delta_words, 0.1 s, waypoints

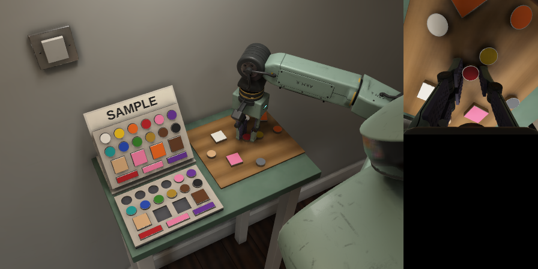R 118 804 787, 0 100 0, 84 0 -54, 24. Base. Camera 833, -1 72 70, 100 1 0

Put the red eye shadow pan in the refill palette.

R up 9 tipaway 0 close 6 B500500500
